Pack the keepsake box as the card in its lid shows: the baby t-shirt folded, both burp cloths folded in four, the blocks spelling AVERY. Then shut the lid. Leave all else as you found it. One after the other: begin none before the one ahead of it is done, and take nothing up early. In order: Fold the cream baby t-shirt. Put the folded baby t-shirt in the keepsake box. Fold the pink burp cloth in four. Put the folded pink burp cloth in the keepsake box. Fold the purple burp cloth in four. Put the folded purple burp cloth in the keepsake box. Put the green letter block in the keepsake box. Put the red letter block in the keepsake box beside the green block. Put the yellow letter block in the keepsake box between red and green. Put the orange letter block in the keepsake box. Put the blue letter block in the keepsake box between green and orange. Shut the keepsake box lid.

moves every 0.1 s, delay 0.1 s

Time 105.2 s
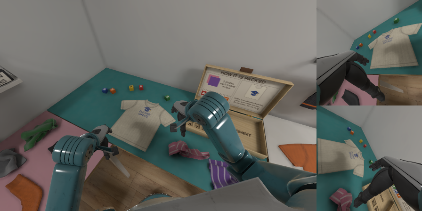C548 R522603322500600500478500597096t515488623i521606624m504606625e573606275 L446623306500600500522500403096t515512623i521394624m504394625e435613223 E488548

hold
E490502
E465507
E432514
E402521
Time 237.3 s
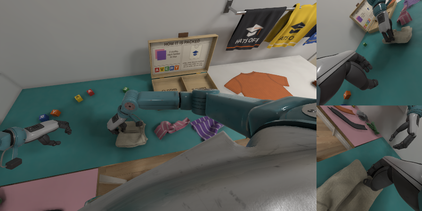C556 R453644311504600502406504466001t517540622i522556624m504557624e543587316 L397625295500600501459501409036t515478624i521428625m504428625e372543212 E474556

R507485503500501501500t500514494m500495498
R508485503499501501500
R508485503499501501500
R508485503
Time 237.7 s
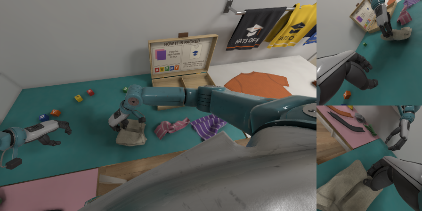C556 R456638312502600501405502468001t517540622i522556624m504557624e548585318 L397625295500600501459501409036t515478624i521428625m504428625e372543212 E474556

R508486503500501501500
R508486503499501502500
R510486504499501501500
R510487504500502500500
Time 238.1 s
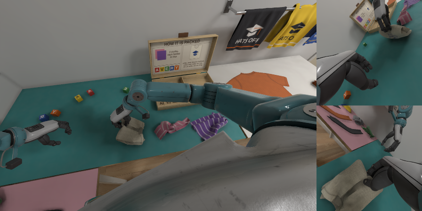C556 R460631314500600500405500469001t517541622i522556624m504556624e552583320 L397625295500600501459501409036t515478624i521428625m504428625e372543212 E474556

R510488504500502500500
R510487504500502500500
R511487504500502500500
R511487504500502500500
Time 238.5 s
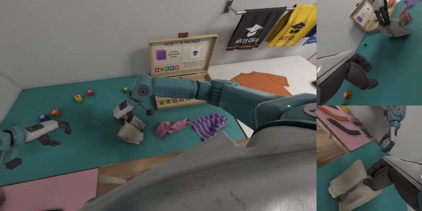C556 R464626316500600501404500472001t517541622i522556624m504556624e557581322 L397625295500600501459501409036t515478624i521428625m504428625e372543212 E474556

R511487504500503500500
R511487505
R510488504500502500500
R510488504500503500500
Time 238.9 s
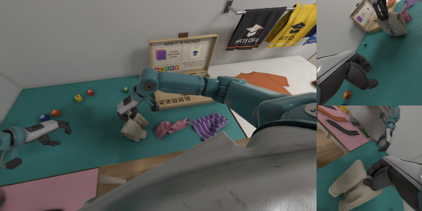C556 R469620318500600501403500475001t517541622i522556624m504556624e562579323 L397625295500600501459501409036t515478624i521428625m504428625e372543212 E474556

R508487503500505500500
R507486503499508499500
R506487503499509499500
R506487503500509500500
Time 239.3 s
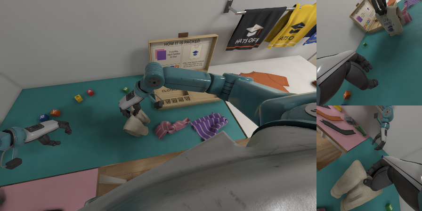C556 R472615319500600500401501484001t517541622i522556624m504556624e566577324 L397625295500600501459501409036t515478624i521428625m504428625e372543212 E474556

R505487502500509500500
R505488502500509500500
R503492502
R501497501500502500500
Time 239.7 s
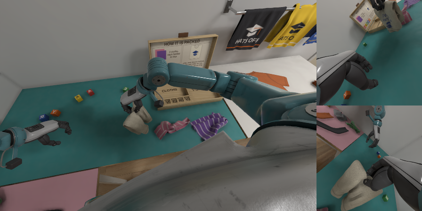C556 R475609320500600500400500497001t516541622i522556624m504556624e569576324 L397625295500600501459501409036t515478624i521428625m504428625e372543212 E474556

hold
hold
hold
hold
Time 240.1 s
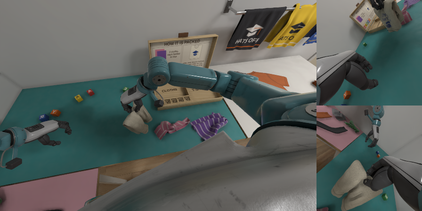C556 R475609320500600500400500498001t516541622i522556624m504556624e569575324 L397625295500600501459501409036t515478624i521428625m504428625e372543212 E474556

hold
R502497502500505500500
R503494504500509500500
R503492506500511500500
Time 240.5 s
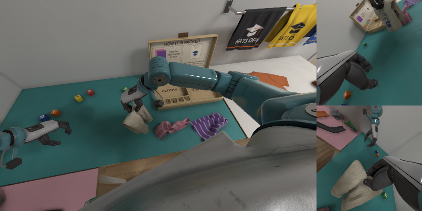C556 R475608321500600500400500503001t516541622i522556624m504556624e569575324 L397625295500600501459501409036t515478624i521428625m504428625e372543212 E474556

R503493506500512500500
R503493505500512500500
R504493505500512500500
R504492506500511500500e501496502
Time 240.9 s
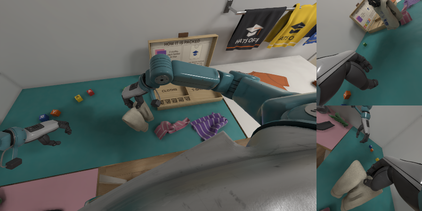C556 R476605323500600500402500520001t516541622i522556624m504556624e570575324 L397625295500600501459501409036t515478624i521428625m504428625e372543212 E474556

R504493506500511500500e500496502
R503493506500512500500
R503494506500512500500
R503495507500512500500
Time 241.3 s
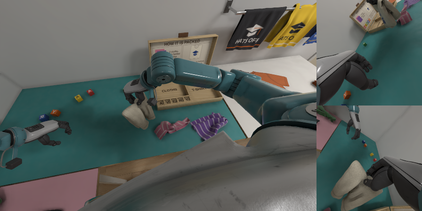C556 R478602326500600500407500537000t516541622i522556624m504556624e570574325 L397625295500600501459501409036t515478624i521428625m504428625e372543212 E474556

R503496508500512500500
R503496509500512500500
R503497509500512500500i498488496
R503497509500512500500
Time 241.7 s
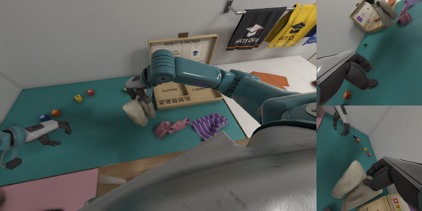C556 R479600329500600500415500553000t515541622i522556624m504556624e569575325 L397625295500600501459501409036t515478624i521428625m504428625e372543212 E474556

R503498508500512499500t502515494
R503498509500512499500m500495498
R503497509500512500500
R504497509501512500500
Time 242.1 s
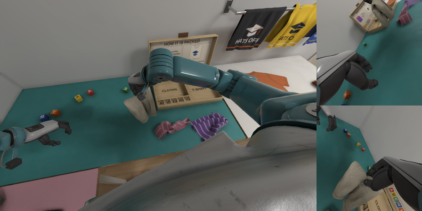C556 R481599333500600500426500568000t515540622i521555625m504556624e568575325 L397625295500600501459501409036t515478624i521428625m504428625e372543212 E474556

R504497509501512500500
R503498509500512500500
R503498509500512500500i500488495
R503497509500512500500
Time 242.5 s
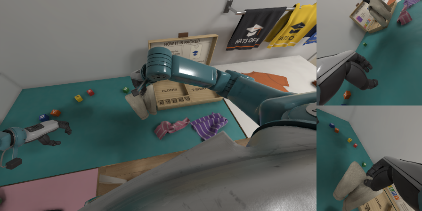C556 R482598337500600500440500580000t514540622i521555625m504556624e566575325 L397625295500600501459501409036t515478624i521428625m504428625e372543212 E474556

R503497508500512500500i499488495
R502499505
hold
hold
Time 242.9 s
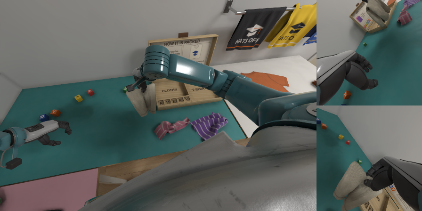C556 R483597340500600500451500587000t514540622i521555625m504556624e563576325 L397625295500600501459501409036t515478624i521428625m504428625e372543212 E474556

R500500500500501500500
hold
hold
hold
